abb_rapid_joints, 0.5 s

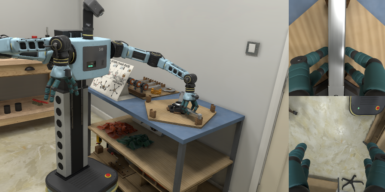R joints 56 105 -41 126 106 -98 -64, 323 -401 1044, 0 0 -100, 0 100 0, 112, tips 19 -66 131, 19 66 131, -19 66 131, -19 -66 131. L joints 74 47 -88 55 -90 67 -116, 595 388 816, 14 -7 -99, -54 -84 -1, 25, tips 19 20 130, 19 -21 131, -19 -22 131, -19 21 131. Torso joints 682. Base. Camera 1182 -1048 1398, -53 79 -31, 82 57 7
T_ROB_R: MoveAbsJ [55.6,105.0,-40.9,125.8,106.1,-97.5,-64.5], vmax, fine, tool0;
T_ROB_R: g_MoveTo 111.7;
T_ROB_R: Set_thumb [18.6,-65.9,131.2];
T_ROB_R: Set_index [18.6,65.7,131.2];
T_ROB_R: Set_middle [-18.6,65.7,131.2];
T_ROB_R: Set_ring [-18.6,-65.7,131.2];
T_ROB_L: MoveAbsJ [73.6,47.1,-88.0,54.9,-90.1,67.0,-115.8], vmax, fine, tool0;
T_ROB_L: g_MoveTo 25.1;
T_ROB_L: Set_thumb [18.6,20.2,130.3];
T_ROB_L: Set_index [18.6,-21.0,130.9];
T_ROB_L: Set_middle [-18.6,-22.1,130.6];
T_ROB_L: Set_ring [-18.6,21.0,130.6];
Set_torso [681.7];
Set_base [0.0,0.0,0.0];

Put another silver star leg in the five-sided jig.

T_ROB_R: MoveAbsJ [55.7,105.1,-40.9,125.8,106.2,-97.5,-64.5], vmax, fine, tool0;
T_ROB_L: MoveAbsJ [73.6,47.1,-88.0,54.7,-90.0,67.1,-116.0], vmax, fine, tool0;
T_ROB_L: g_MoveTo 34.3;
T_ROB_L: Set_thumb [18.6,25.4,130.3];
T_ROB_L: Set_index [18.6,-26.1,131.0];
T_ROB_L: Set_middle [-18.6,-26.1,130.6];
T_ROB_L: Set_ring [-18.6,25.0,130.6];
Set_base [0.1,0.0,0.0];
